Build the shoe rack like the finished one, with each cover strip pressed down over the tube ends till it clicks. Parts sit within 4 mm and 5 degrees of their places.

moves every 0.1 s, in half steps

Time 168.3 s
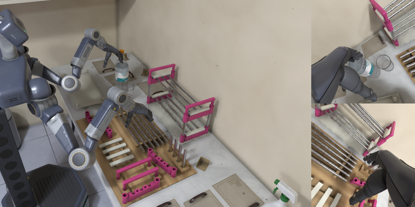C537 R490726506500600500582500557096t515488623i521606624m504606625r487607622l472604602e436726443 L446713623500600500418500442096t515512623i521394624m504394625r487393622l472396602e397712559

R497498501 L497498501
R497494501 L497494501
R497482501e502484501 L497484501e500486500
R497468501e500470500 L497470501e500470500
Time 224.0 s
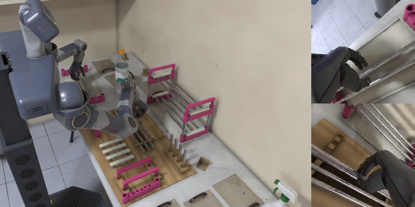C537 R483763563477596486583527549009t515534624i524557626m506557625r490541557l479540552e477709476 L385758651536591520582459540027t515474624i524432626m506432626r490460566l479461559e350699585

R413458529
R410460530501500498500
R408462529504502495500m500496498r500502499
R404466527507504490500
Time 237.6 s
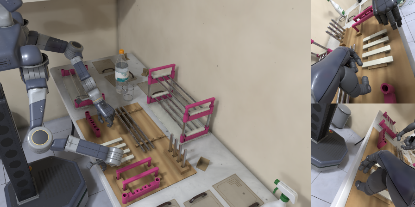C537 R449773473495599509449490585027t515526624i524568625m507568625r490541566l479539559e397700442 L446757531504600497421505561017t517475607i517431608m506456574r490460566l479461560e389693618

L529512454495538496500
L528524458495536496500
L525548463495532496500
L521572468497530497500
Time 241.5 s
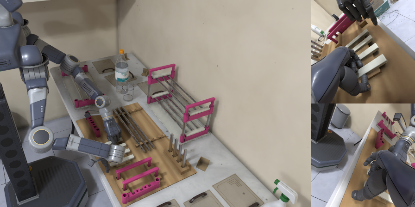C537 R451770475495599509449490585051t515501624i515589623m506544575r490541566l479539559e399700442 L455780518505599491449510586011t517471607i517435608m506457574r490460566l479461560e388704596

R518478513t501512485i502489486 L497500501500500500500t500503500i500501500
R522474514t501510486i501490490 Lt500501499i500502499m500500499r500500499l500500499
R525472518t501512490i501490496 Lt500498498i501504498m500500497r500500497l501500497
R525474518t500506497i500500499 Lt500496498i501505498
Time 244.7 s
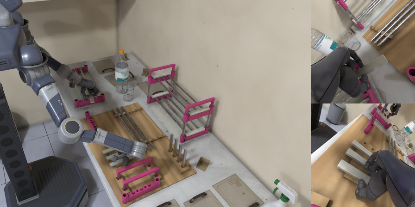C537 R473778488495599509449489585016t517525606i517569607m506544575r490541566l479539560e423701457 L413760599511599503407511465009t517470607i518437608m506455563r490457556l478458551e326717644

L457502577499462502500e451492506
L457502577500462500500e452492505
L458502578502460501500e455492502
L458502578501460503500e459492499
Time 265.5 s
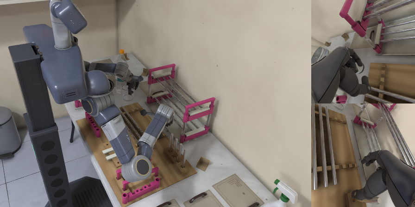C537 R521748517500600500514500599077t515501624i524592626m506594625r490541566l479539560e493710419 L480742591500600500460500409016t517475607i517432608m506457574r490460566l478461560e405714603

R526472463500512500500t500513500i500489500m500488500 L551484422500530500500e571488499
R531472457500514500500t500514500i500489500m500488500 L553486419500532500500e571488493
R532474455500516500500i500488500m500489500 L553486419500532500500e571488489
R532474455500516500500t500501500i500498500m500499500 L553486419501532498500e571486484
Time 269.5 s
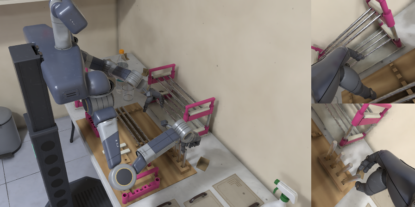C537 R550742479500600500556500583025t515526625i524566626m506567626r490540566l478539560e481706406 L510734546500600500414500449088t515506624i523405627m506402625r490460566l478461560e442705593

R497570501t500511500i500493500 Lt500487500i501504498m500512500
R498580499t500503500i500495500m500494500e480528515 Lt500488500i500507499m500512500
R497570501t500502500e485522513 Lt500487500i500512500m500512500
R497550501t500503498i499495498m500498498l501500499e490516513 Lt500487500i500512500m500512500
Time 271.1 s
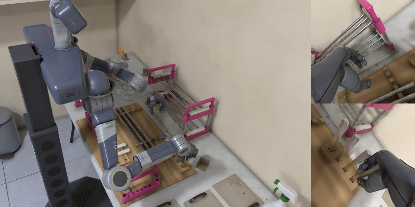C537 R550761480500600501556500583008t515535624i524556626m507559625r491541558l479540553e476713410 L515734537500600500414500449037t515479624i524427625m506427625r490460566l479461560e450703586

R498472499 L526500453m500499500
R498452499 L526500453
R496438494m499495498r500501499l500501499 L524500452
R497430479 L524500452
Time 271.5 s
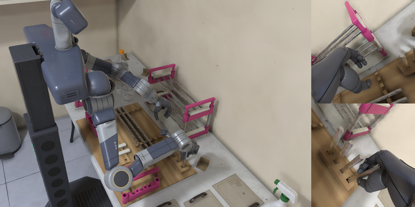C537 R550755479500600500556500583008t515535624i524557626m507559625r490542557l478541552e477711408 L521735527500600500414500449038t515480624i524427625m506426625r490460566l479461560e457700577

R502424453500496500500 L526500453
R505422432500494500500e500454462 L525500454e525480459
R506422424500494500500 L525500454
R506422424500494500500 L524500456
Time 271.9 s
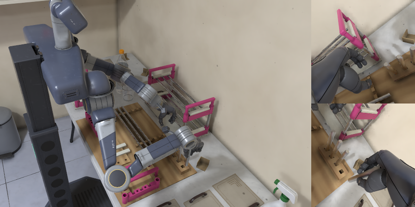C537 R551736466500600500553500585008t515535624i523557626m506558625r490542556l478542551e476702401 L528735516500600501414500449038t515480624i524427625m506426625r490460566l479461560e463697568

R506424426500492500500 L523500455
R505432432 L520504461
R503448446500496500500 L514510474
R500466467 L508514484
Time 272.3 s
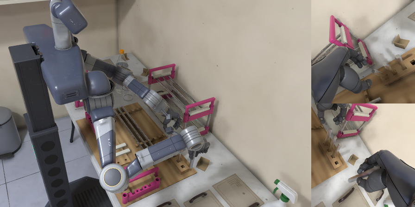C537 R553723452501600500550499587008t515535624i523557626m506558625r490542556l478542551e476695396 L532736508500600501414500449038t515480624i524427625m506426625r490460566l479461560e466695559

R500484487t500509497r500501499e503484493 L507516485
L505514489
L501506494
hold
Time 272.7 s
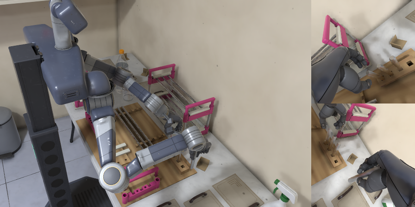C537 R553721449500600500549499587008t515535624i523557626m506558625r490543556l478542551e476693395 L534739505500600500414500449038t515480624i524427625m506426625r490460566l479461560e466695556

hold
hold
hold
R497498501500498500500 L500516504t500497500i500503500m500503500
L503536508498500499500t500489500i500511500m500511500
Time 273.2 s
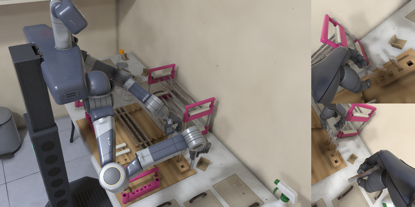C537 R553721449500600500549500587008t515535624i523557626m506558625r490543556l478542551e476693395 L535742505500600500414500449035t515478624i524428625m506428625r490460566l479461560e466696556

L502562505t500489500i500512500m500512500e490518498
L497580501t500489500i500512500m500512500e488522492
L496576500t500491500i500505500m500505500
R496498500 L496558500t500497500i500505500m500505500
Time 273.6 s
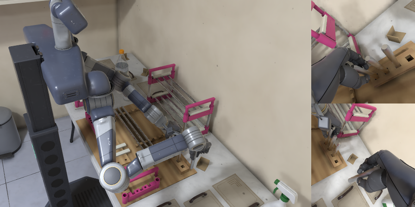C537 R553721449500600500549500587008t515535624i523557626m506558625r490543556l478542551e476693395 L535757506500600500414500449011t515466625i524441626m506440625r490460566l479461560e463700555

L497536501t500501500i500501500m500501500
L497522501t500497499i499503499m500503499r500500499l500500499
L497510501t501491497i499504498m500504498r500500497l500500497
Lt501489496i499504498m500504498l501500497
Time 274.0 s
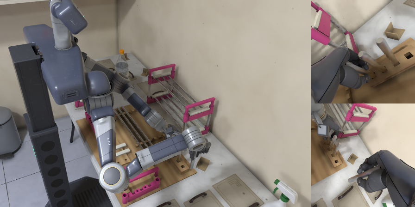C537 R553721449500600500549500587008t515535624i523557626m506558625r490543556l478542551e476693395 L535762505500600500414500449009t516466624i523442625m506442625r490460564l478461558e462702554

Lr500500497
Lt500490497i499506499m500505498r500500497l501499497
hold
Lr500500497
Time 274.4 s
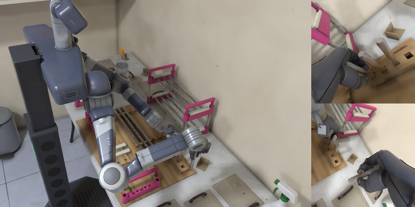C537 R553721449500600500549500587008t515535624i523557626m506558625r490543556l478542551e476693395 L535762505500600500414500449008t515466624i524443625m506442625r490460561l479460555e462702554

Li499505498r500500497l500500498
hold
Lt501489497r500499497l500500498
L497496501
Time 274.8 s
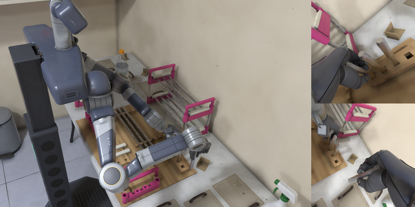C537 R553721449500600500549500587008t515535624i523557626m506558625r490543556l478542551e476693395 L535762506500600500414500449008t515466624i524443625m506442625r490459558l479460553e462702554

L497478501
R496498505 L497456503r499499499l500499499
R481500522498498499500 L494444508
R465504543500494500500 L486444516e507484523
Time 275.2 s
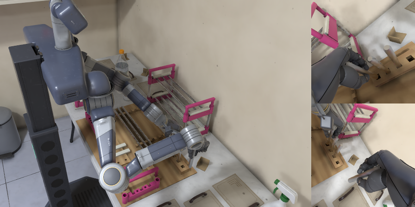C537 R552721451500600500548500588008t515535624i523557626m506558625r490543556l478542551e476693395 L534754506500600500414500449008t515465624i524443625m506442625r490458557l478459552e463701556

R448506564500488500500 L470450537r500499499l500499499e496494547
R439508580500486500500 L453456560e482508569
R434508586500486500500 L440462578e468518580
R432508586500486500500 L435466585e458518582
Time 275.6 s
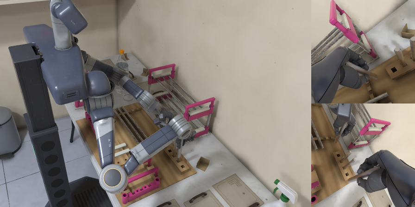C537 R538723469500600500538500592008t515535624i523557626m506558625r490543556l478542551e475697397 L524744520501600499414500449008t515465624i524443625m506442625r490458556l478458551e459702570

R432510586501486498500 L433466584e451516579
R434510586503486499500 L433466584e447514572
R435508585502486501500 L433466584e443512571
R433510584500484500500 L435466585e439510567
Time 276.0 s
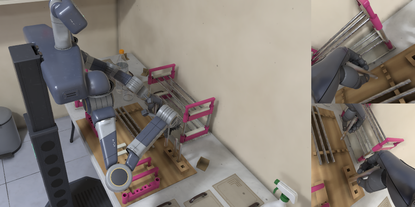C537 R524726488500600500528499596008t515535624i523557626m506558625r490543556l478542551e478700401 L510736538501600499414500449008t515465624i524443625m506442625r490458556l478458551e447705587

R432510586500484500500 L435466585e433506564
R434508586500486500500t499509498i499494498 L433468584e427504559
R434510586502486501500 L432468586e422502555
R434510586503486499500 L432466586502498501500e419498551
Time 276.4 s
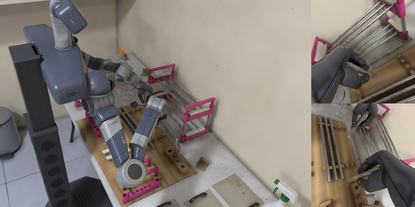C537 R510728507500600501517499599008t514535624i524556625m506559625r490543556l478542551e489703408 L496729557501600499414500449008t515465624i524443625m506442625r490458556l478458551e431707600

R432510586501486498500 L435466585502492501500e422496541
R433508584500486500500 L435466585500486500500e421496532
R435508585502486501500 L436466583500482500500e422496526
R435510585503486499500 L436466583502480501500e425496520
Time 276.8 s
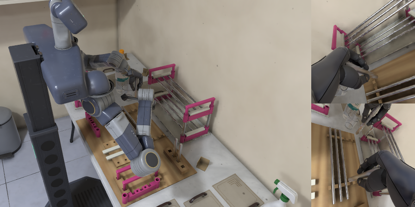C537 R496730525500600501507499600008t514535624i524556625m506559625r490543556l478542551e501707424 L482722575501600500420501440008t515465624i524443625m506442625r490458556l478458551e413706608

R433510584501486498500t501509497 L434466582502478501500e425494514
R435510585500486500500 L433466584500476500500e425494510
R435510585502484501500 L436466583500476500500e423478515
R433510584503484499500 L436466583502476501500e415448527
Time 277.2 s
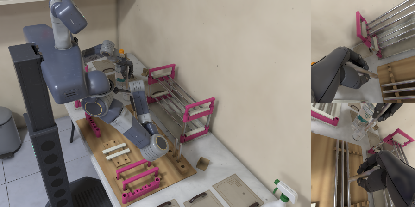C537 R482733544500600501495499600008t514535624i524556625m506559625r490543556l478542551e510709446 L468715593501600500432501427008t515465624i524443625m506442625r490458556l478458551e395704611

R433510584503486499500 L436464583502474501500e407424530
R433510584502486501500 L434466582500472500500e403416519
R433508584502486501500 L435466580500472500500e408430504
R435508585503486499500 L435466580500472500500e424458487
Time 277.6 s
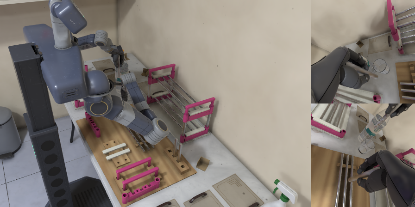C537 R468735563500600501485499599008t514535624i524556625m506559625r490543556l478542551e511708470 L454707612501600501449501414008t515465624i524443625m506442625r490458556l478458551e374688615

R436508583503484499500 L437464581502472501500e438480481
R436510583502484501500 L437466581502470501500e450486479
R438510584502486501500t502509497 L437468581502470501500e458490481
R438510584502486501500 L437474581500470500500e458492481
